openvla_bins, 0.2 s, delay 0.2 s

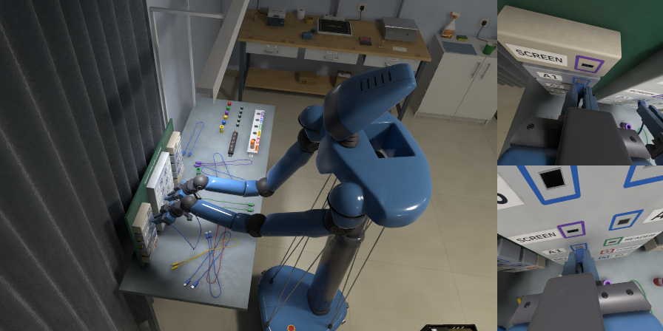R -405 163 1890, -77 37 51, 13 -70 70, 15. L -428 253 1716, -76 38 53, 13 -70 70, 15. Base. Camera 1686, 5 -70 -71

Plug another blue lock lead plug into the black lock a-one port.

127 128 128 128 128 128 0 127 128 128 127 127 129 0 128 128 128
